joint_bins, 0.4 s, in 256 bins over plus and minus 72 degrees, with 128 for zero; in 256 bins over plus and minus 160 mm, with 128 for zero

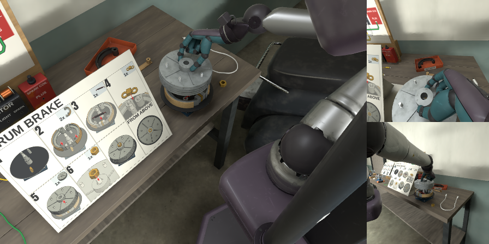R joints 76 66 91 118 -46 30 27, 482 77 167, -14 63 -77, 97 22 0, 24, tips 17 20 124, 19 72 126, 7 45 63, -10 43 56, -22 42 51. Torso joints 637. Base. Camera -120 406 843, 50 -26 -82, -47 -89 0

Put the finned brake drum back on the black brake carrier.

129 127 127 130 127 126 130 24 129 128 128 128 128 128 128 128 128 128 128 128 128 128 128 128 128 128 128
